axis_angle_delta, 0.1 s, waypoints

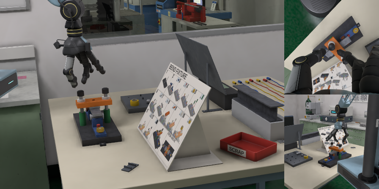R 530 -10 215, 1 0 -100, 39 92 0, 35, tips 0 -30 176, 30 123 158, 0 29 178, -30 122 159. Base. Camera 1009 -1709 642, -13 95 -27, 99 12 -4

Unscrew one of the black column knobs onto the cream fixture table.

position: 0.1 0.1 -1.7; rotation: -0.65 0.65 0.39 0.2; gripper: 3.4; thumb: 0.0 0.1 0.0; index: 0.0 0.2 -0.2; middle: 0.0 -0.2 0.0; ring: 0.0 0.3 -0.3
base: 0.1 0.0 0.0
